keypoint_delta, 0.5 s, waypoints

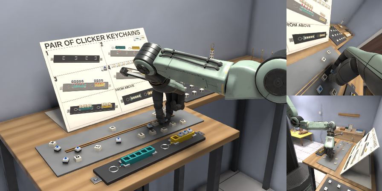R 72 459 937, 0 100 0, 58 0 82, 9, tips 20 36 149, 21 77 150, 8 52 89, -13 48 80. Base. Camera 486, 0 38 93, 100 0 0

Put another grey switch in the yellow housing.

R500500500505499507495499493t500506500i501495500m500500499r500500500 B500500500
